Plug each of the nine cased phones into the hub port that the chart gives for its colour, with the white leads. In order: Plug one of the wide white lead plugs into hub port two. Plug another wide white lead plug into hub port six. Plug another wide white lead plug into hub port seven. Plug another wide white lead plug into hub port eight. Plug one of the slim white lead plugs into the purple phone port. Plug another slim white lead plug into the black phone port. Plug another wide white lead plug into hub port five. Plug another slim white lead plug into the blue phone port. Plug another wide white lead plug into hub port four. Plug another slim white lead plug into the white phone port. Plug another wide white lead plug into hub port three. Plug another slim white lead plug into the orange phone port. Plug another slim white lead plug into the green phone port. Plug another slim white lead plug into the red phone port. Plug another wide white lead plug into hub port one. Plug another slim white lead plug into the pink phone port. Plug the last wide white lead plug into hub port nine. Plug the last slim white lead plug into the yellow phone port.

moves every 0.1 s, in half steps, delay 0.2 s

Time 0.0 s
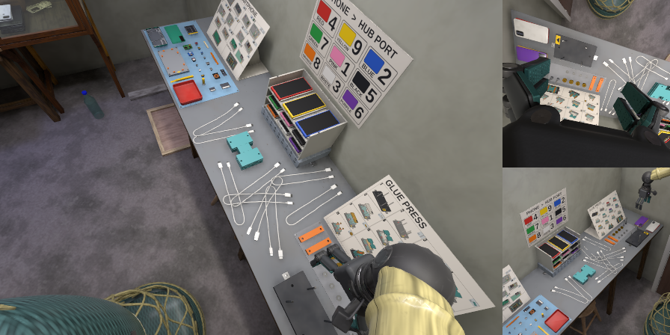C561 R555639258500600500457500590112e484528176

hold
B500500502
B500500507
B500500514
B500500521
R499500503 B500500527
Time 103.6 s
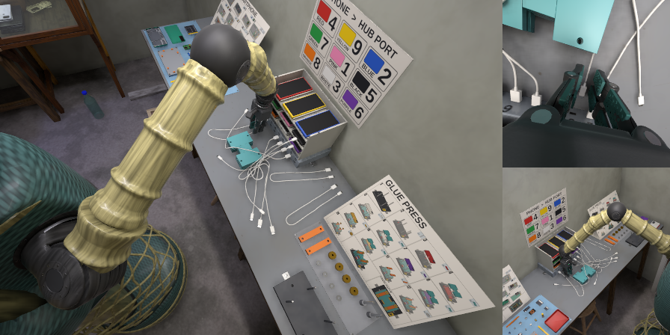C561 R526728428494600497455500589020e491583356

hold
R500502500
R500506500
R500510500
R501510502
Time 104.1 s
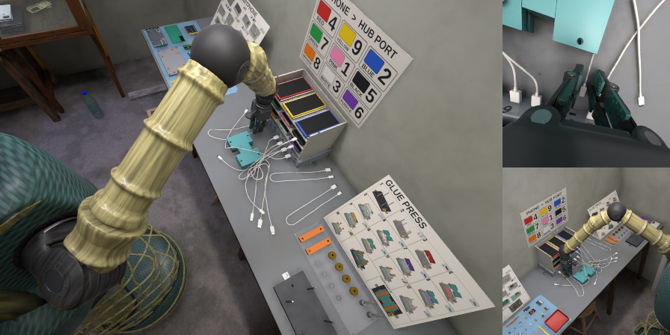C561 R526728428494600497455500589020e491583356

R500510500
R498510501
R498510501
R500510500
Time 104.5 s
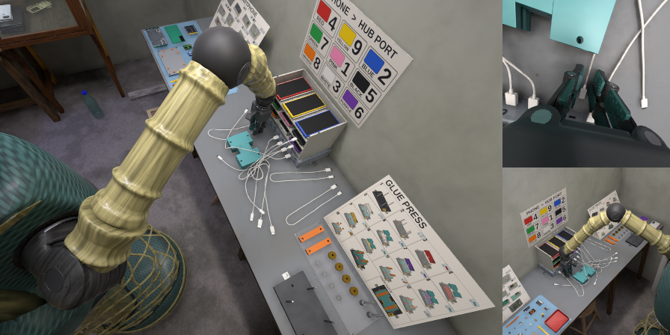C561 R526731428494600497455500589020e492585357

R499508498
hold
hold
R499506498498500501490
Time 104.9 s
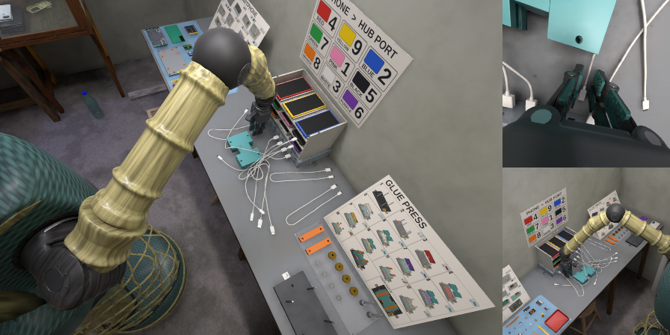C561 R526732428495600498455500589020e492586357

R499506498498500501490
R499506498498500501490
R500504500498500501488
hold
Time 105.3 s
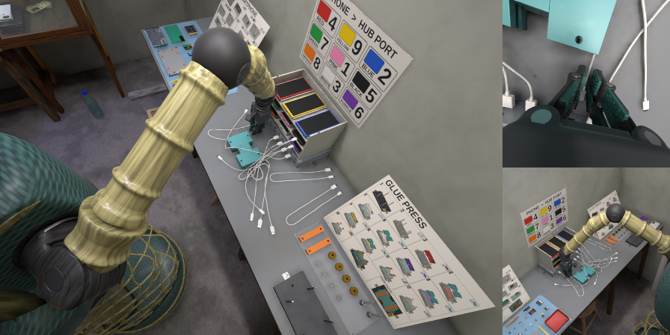C561 R526732428495600497455500589012e492586358

hold
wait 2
R499486498
R498462496
R493426490
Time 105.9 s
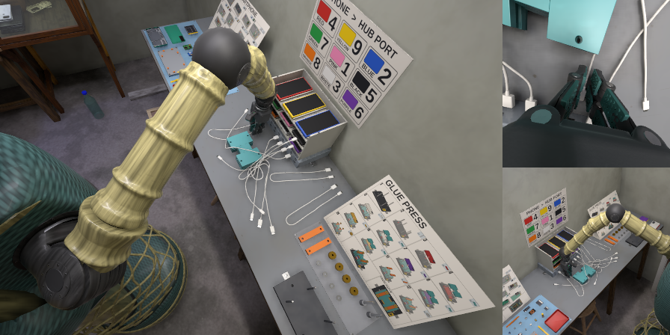C561 R526732428495600497454500589011e492586358

R487400480
R476390465
R469390450
R468394438
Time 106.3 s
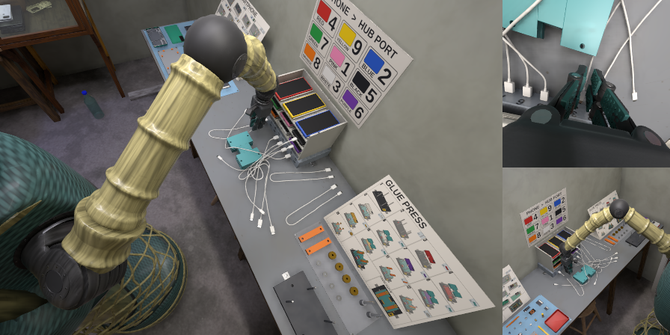C561 R525721427495600497455500589011e488576352

R475398428e474416415
R496412417498502501500
R523426407
R551448401
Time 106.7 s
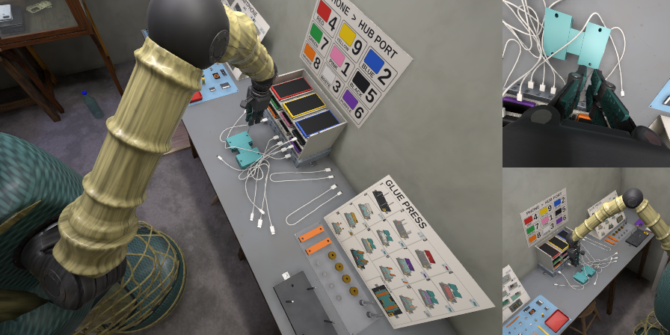C561 R519696413495600497455500589011e481557337

R572466405
R590484427498502501500
R601494456
R592504490
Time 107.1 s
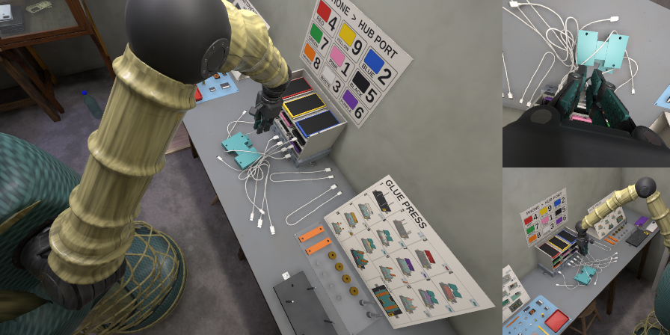C561 R526685396495600497455500589011e483547318

R574510514
R550510520
R529506516
R512500508
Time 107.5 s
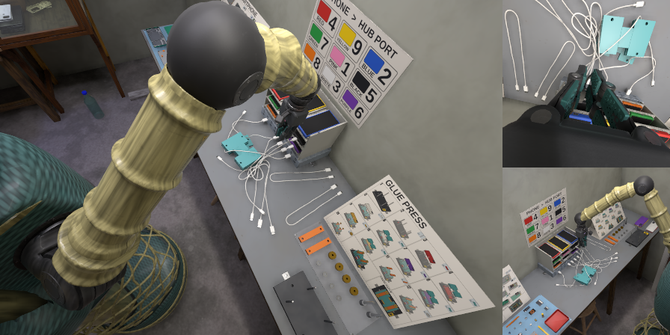C561 R548684389494600497456500590011e493553316

R502500504502500499500
hold
hold
R500498500
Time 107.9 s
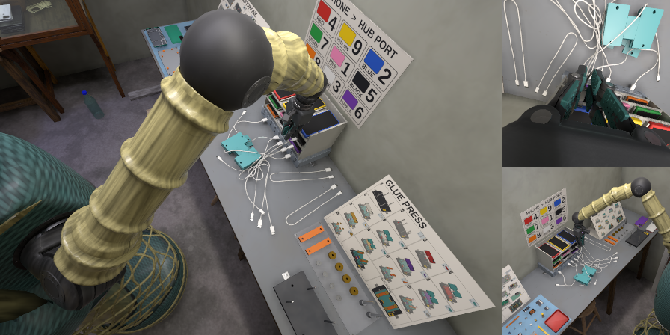C561 R552685391495600497456500590011e496555317

hold
hold
hold
R501500502
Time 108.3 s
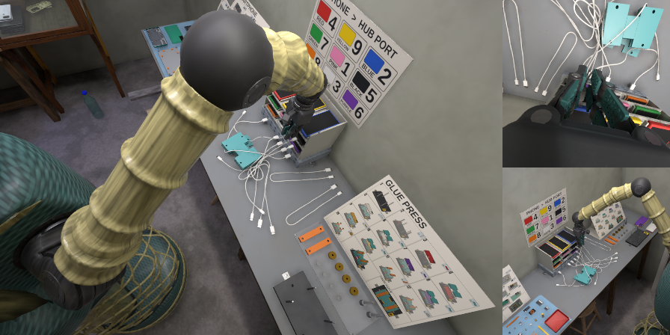C561 R552685391495600497456500590011e496555317

R503500503
R504500505
hold
R502498504
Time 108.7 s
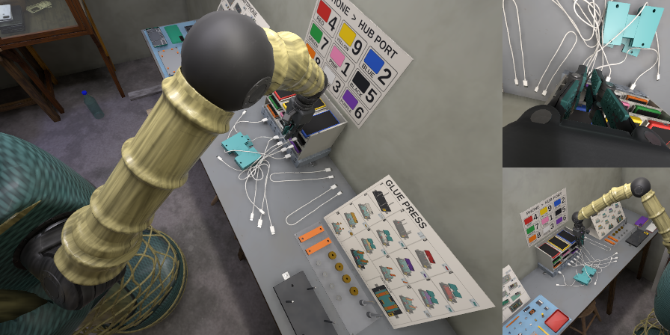C561 R552685391495600497456500590011e496555318

R503498503
R505498502
R505500502
R506500504
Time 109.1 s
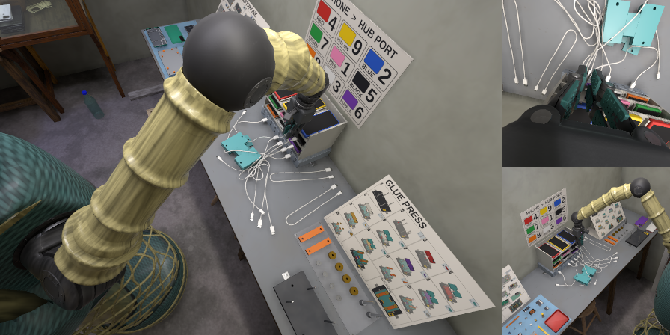C561 R553685392494600497456500590011e496556318

R506500504
R509500505
R511500504
R511500506
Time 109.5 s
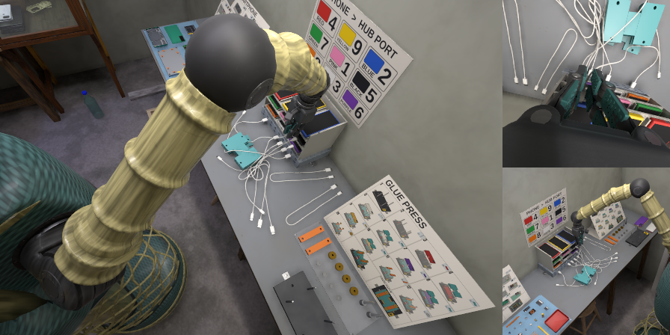C561 R554685393494600497456500590011e497557318

R511500506
R509500505
hold
hold
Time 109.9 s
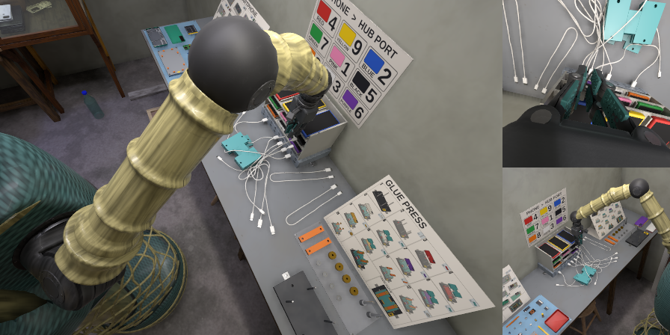C561 R555685393494600497456500590011e498557319

R503500501
R497502497
R495502498
hold
hold
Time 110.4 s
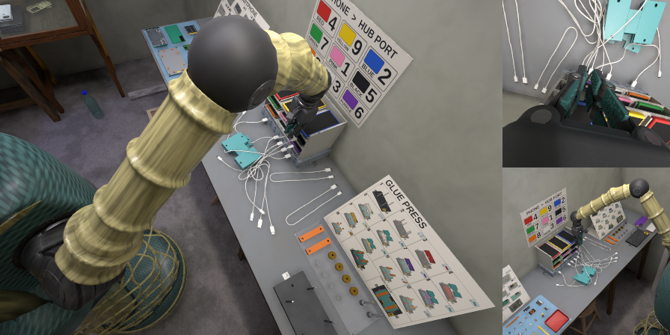C561 R555685393495600497456500590011e497557319

R498498501500500500500
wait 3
R498500501500500500510
hold
hold
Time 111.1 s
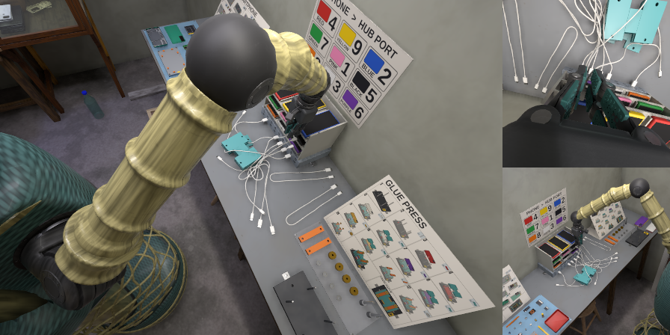C561 R555685393495600498456500590011e497557319

R499498498
R496494495
R485482491
R474468476
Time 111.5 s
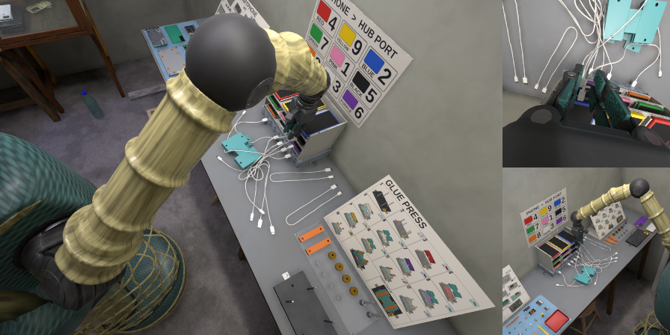C561 R555685393495600498456500590021e497557319

R470454447500504500500
R481454417499506498503
R505472393501510497500
R531500392501512497500
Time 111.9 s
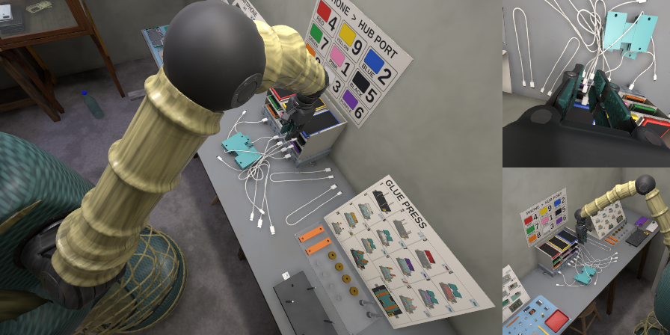C561 R550678385495600498458500591021e492550313

R558530413501514497500
R575554447500514496500
R586570486500512496500e562550521
R590578515500510496500e569566542
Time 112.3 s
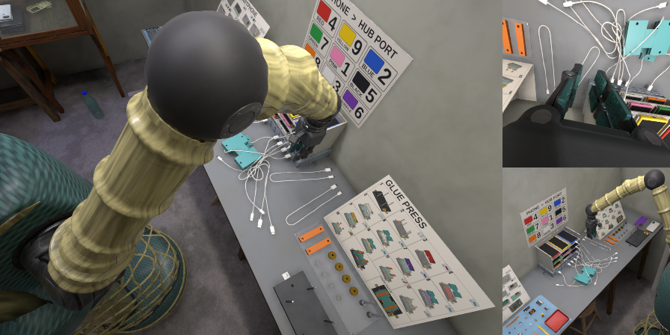C561 R558680365498600500466499594024e492545300

R590582530500510496500e566574556
R586584541499510494500e561580560
R585584544499510494500e560586557
R582584543502508495500e556590554
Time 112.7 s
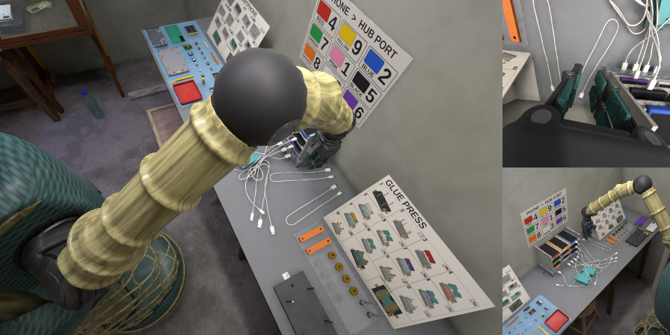C561 R575694367500600500473500596024e506558307

R576586539502508495500e550590550
R563586534502506495500
R541578524502504495500
R521564513
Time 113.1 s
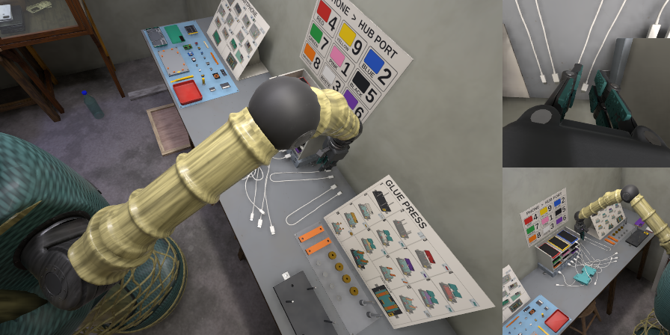C561 R593712375502600500480501598024e518578318

R506544504
R501526502
R499512503
hold
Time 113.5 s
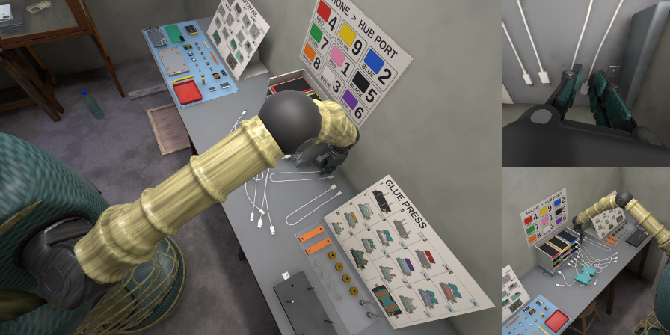C561 R599727378504600500481500598024e524590324

hold
hold
R498500501500502500500
R495502502500504500500
R492504506500504500500
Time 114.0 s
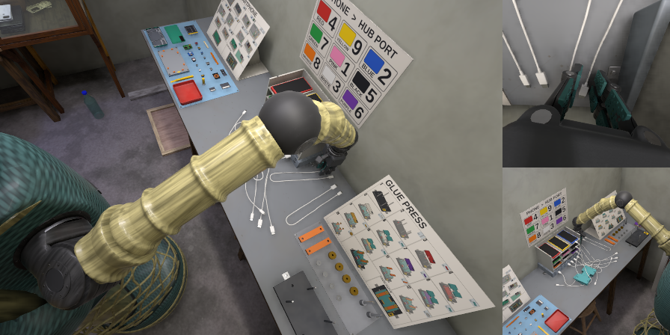C561 R599728379504600501481500598024e524591324

R493504505
R497506503
R498508501
R500508500
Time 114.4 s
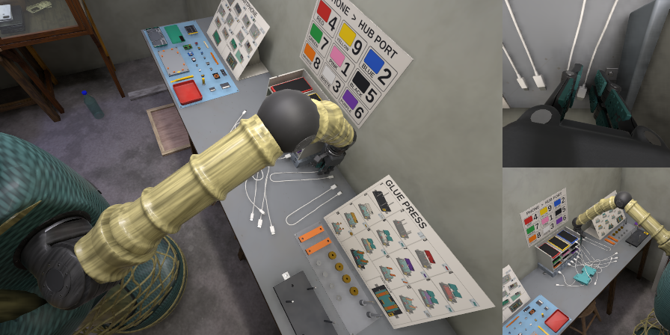C561 R598729379504600501484500599024e524591325

R500508500
R498506501
R498506501
R498506501
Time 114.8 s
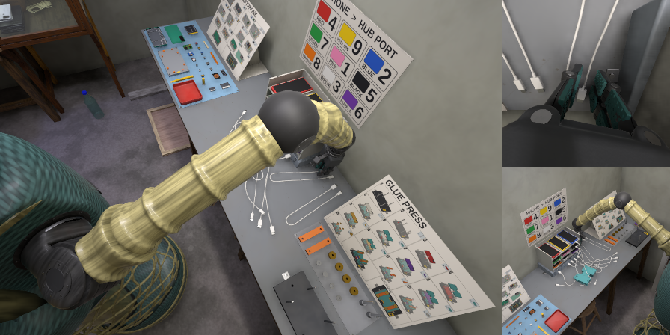C561 R598731380504600501484500599024e524592326

R498506501
R499504498500500500476
R499504498
hold
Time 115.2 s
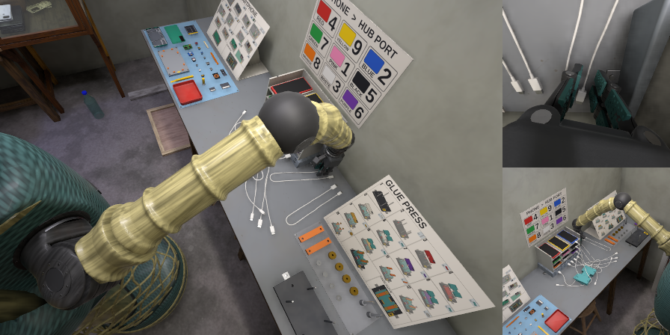C561 R598732380504600501484500599024e524593326

hold
hold
hold
hold
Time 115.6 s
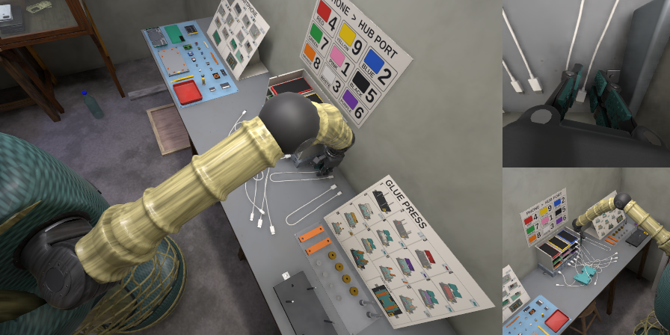C561 R598732380504600501484500599024e525593326

hold
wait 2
R499482498
R497456497
R484418494
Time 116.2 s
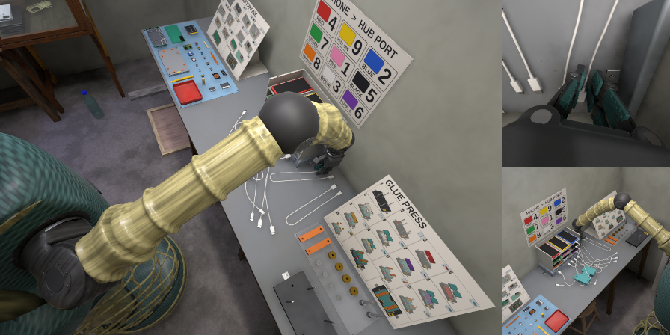C561 R598732380504600501484500599015e524593326

R466396487
R435400472500496500500
R409418457498494501500
R393438446498494501500e437404451
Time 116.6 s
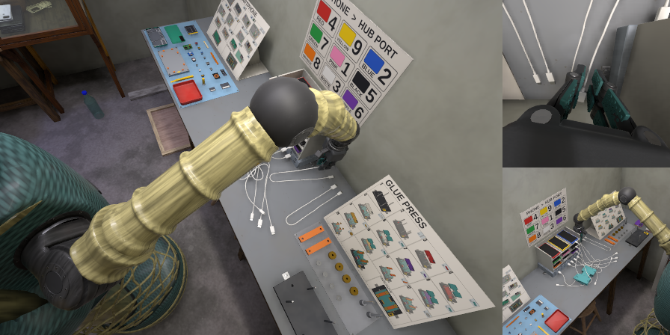C561 R593715377505600501483499599015e519581322

R386448445498494501500
R383454449498494501500
R380454456499492503500
R376458476499492503500
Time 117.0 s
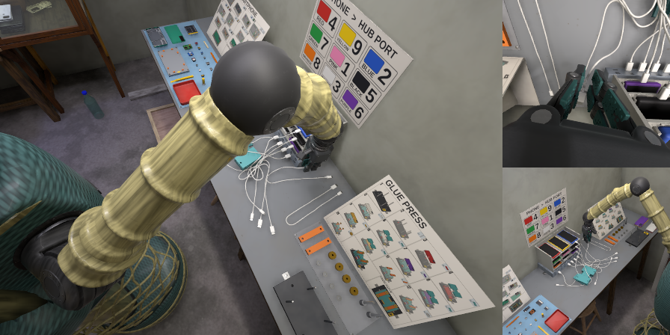C561 R573703367506600502479500598015e505560312

R377462497498492501500
R389470525498492501500
R406478544498492501500
R431486548
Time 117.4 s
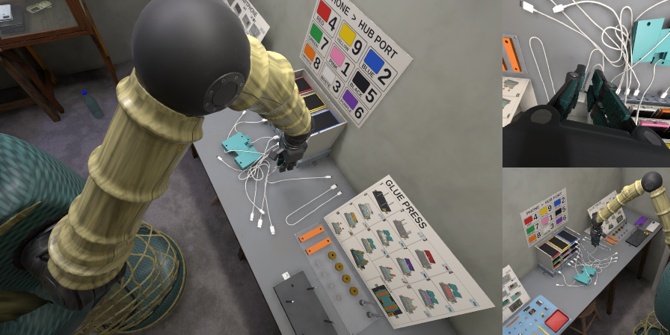C561 R545693362506600502473500596015e487545307

R448494547501496502500e476494519
R448498560501496502500e481500526
R440500577500494500500
R439508595500494500500
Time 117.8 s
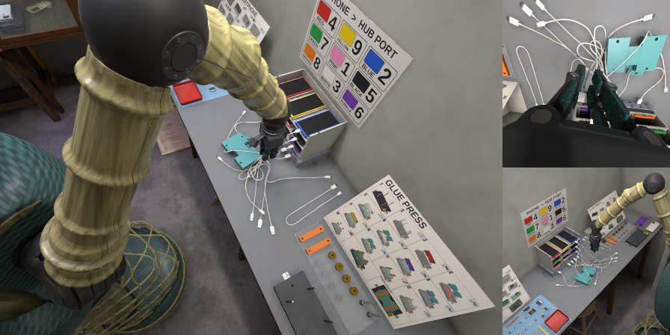C561 R530690372506600502470500595015e476541312

R444516601500494500500
R463524584502494499500
R481526565503496501500
R491530559503496501500
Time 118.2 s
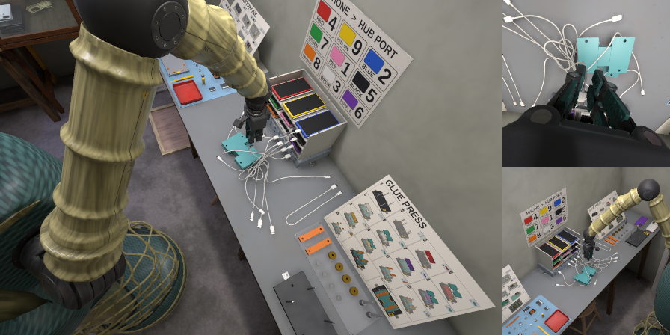C561 R518693392506600501465502594015e470544324

R497536558
R504550564502496499500
R516562565502496499500
R524560549502496499500
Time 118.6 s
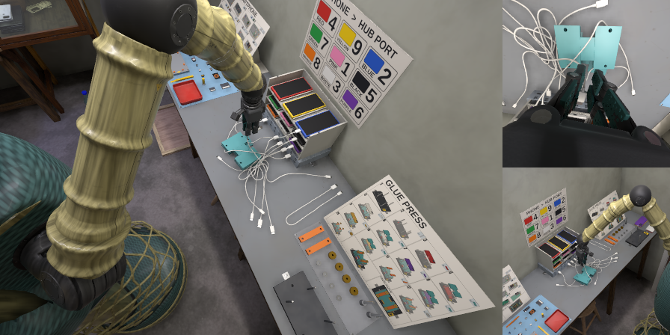C561 R516700405506600502463501593015e470550335

R526552530
R533552520502498499500
R543562518
R551568521
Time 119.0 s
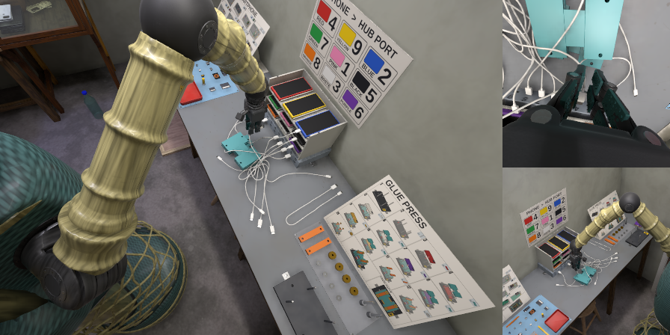C561 R521712414506600502461500592015e476562346

R550564524
R537544519501498497500
R522526510501498497500
R511510504
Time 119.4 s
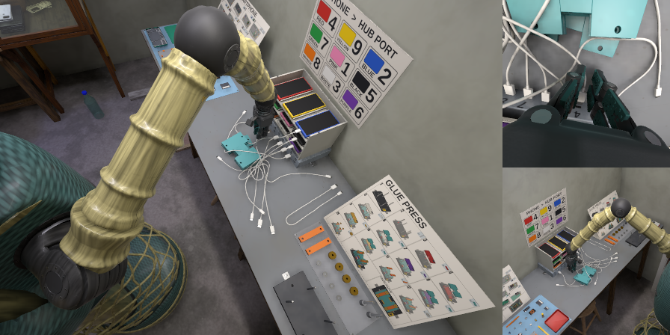C561 R530725419505600502460500592015e485574353

hold
hold
hold
hold
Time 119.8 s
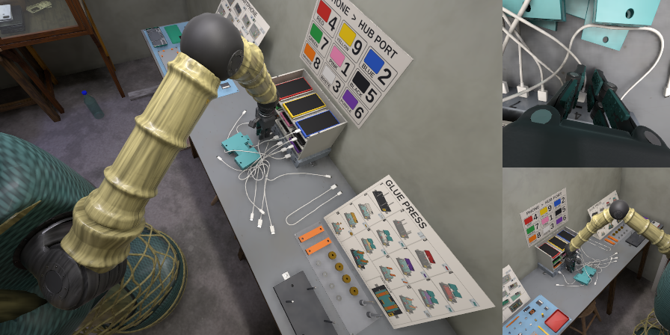C561 R534728420506600503459500591015e488578355

R501500502
R504500505
R506498504
R505498502
R503500503
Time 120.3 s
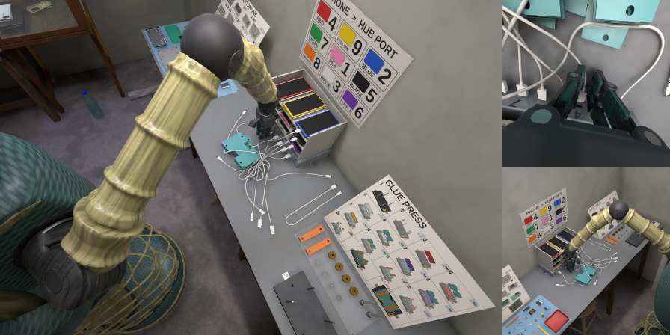C561 R534728421506600503459500591015e488579355

R503500503
R505500502
R508500503
R508498503
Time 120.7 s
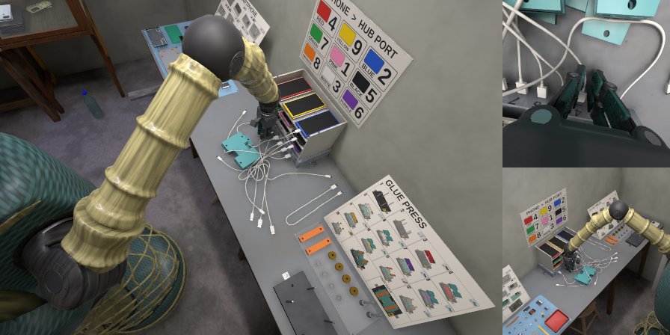C561 R535728421506600503459500591015e488579355

R509498505
R511500506
R513500505
R514500507
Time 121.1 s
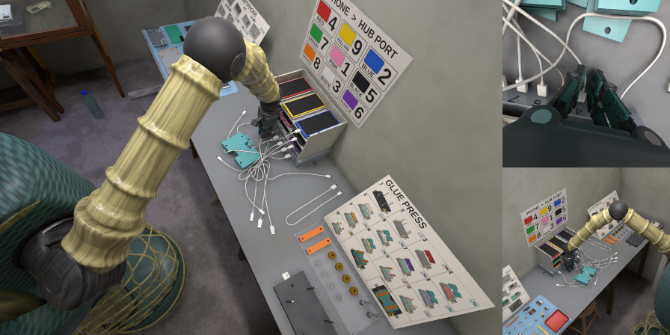C561 R536728422506600502459500591015e489580355

R517500508
R514500507
hold
hold
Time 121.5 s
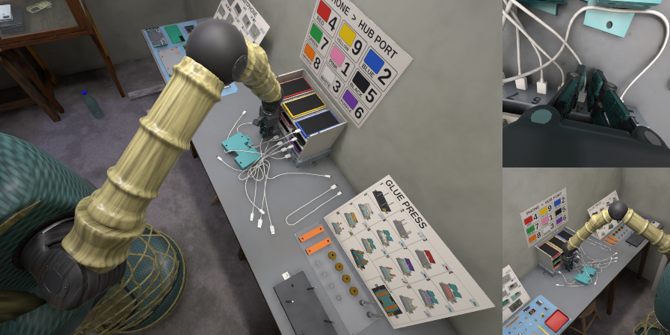C561 R537728423505600502459500591015e490581355

R503500501
R497500499
R495498498
hold
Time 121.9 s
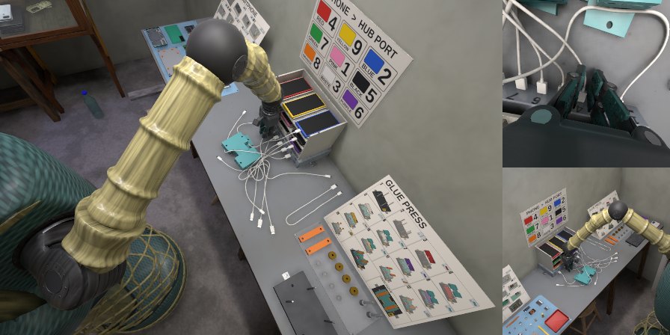C561 R537728423506600503459500591015e490581355

hold
R499498498500500500500
hold
hold
R498498501
R500500500
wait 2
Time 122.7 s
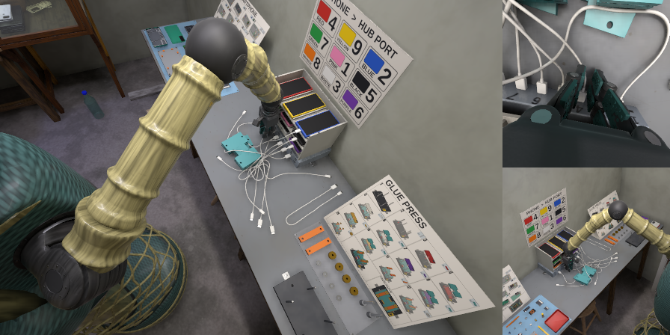C561 R537728422506600503459500591015e489580355

hold
R500500500500500500510
hold
hold
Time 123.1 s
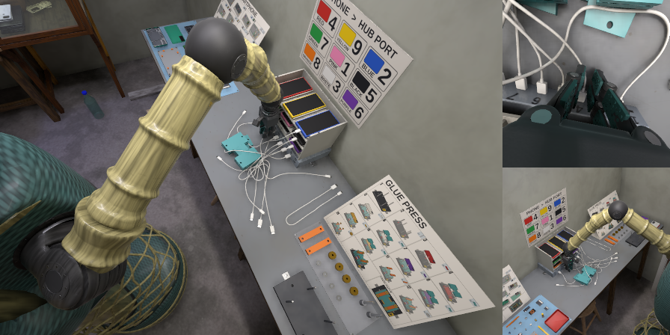C561 R537728422506600503459500591015e489580355

hold
R495494498
R483480492
R469464483500502500500
R452444471500508500500
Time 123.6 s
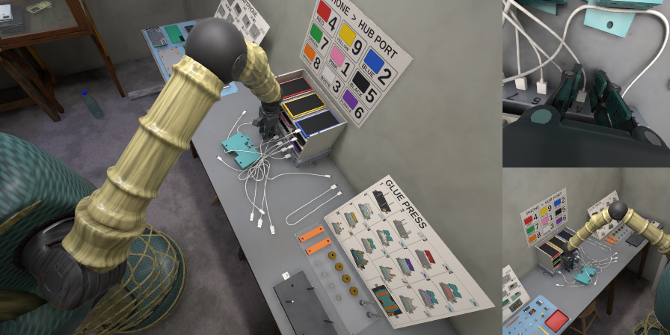C561 R537728422506600503459500591025e489580355

R445434459498514501497
R450442456498516501500
R460458459499518503496
R468468457499520503500
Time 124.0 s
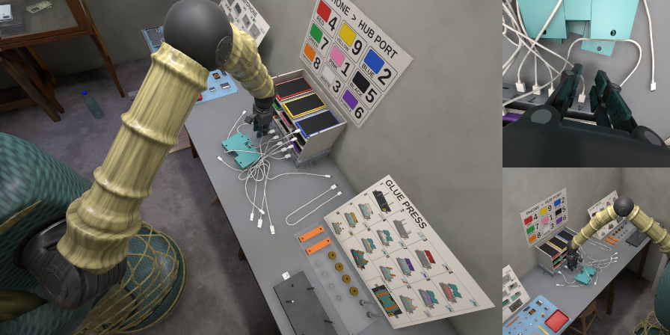C561 R530719418507600503463500593025e481568350

R472470447499526503500
R474470420498536501500
R475474399498542501500
R483482402501540502500
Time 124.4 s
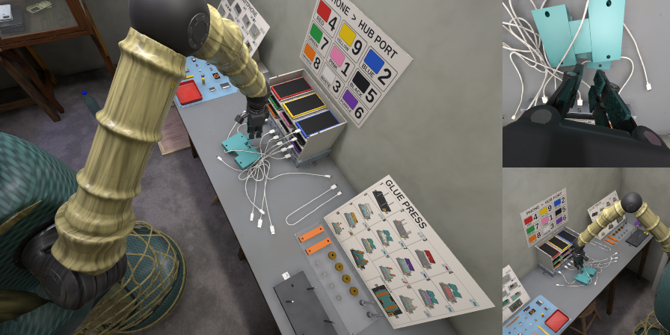C561 R521710406506600501480500598021e472558345

R492490418501534502500
R500498430498528501500
R501500432496528502500
R503504413499536503500
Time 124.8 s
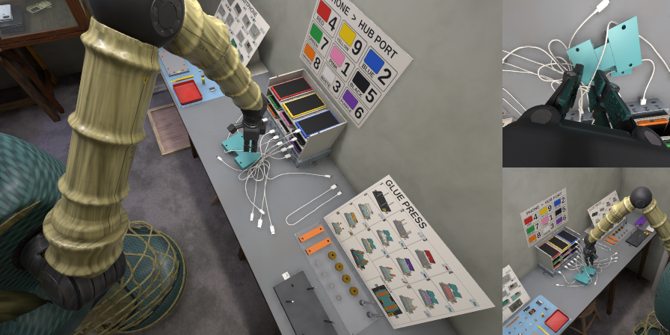C561 R517705386505600501508499600021e466549337

R509510391501544502500
R516524377500548500500
R523536378498548501500
R526548386499546503500
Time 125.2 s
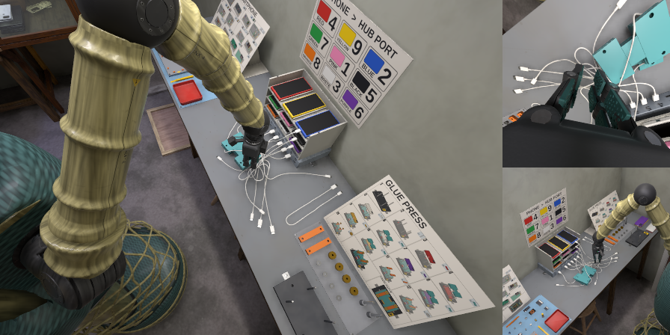C561 R518706371504600499530499595021e466546331

R528556396498544501500
R525562417498534501500
R518560446500522500500
R508546474499512498500
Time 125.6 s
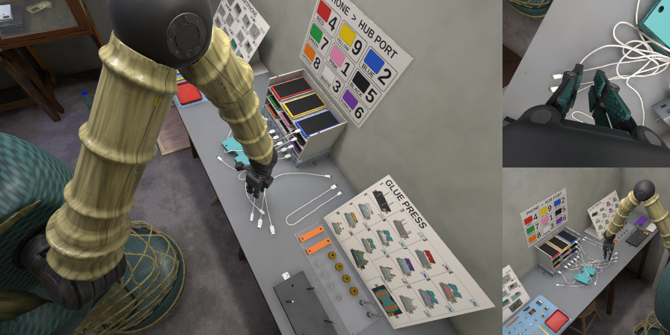C561 R524716342502600498565500576021e478548326

R502530490
R498514501
hold
hold
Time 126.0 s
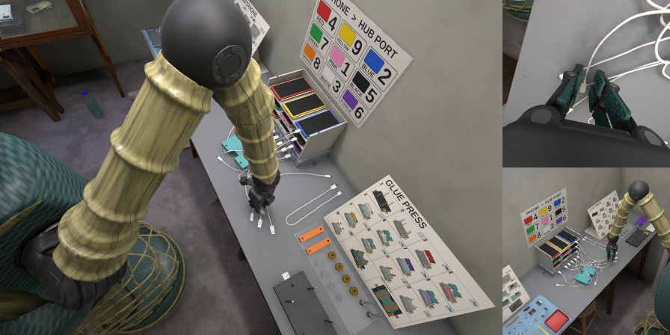C561 R527727335502600498573500569021e489555326

hold
R496500502500496500500
R493502503500492500500
R491504504500490500500
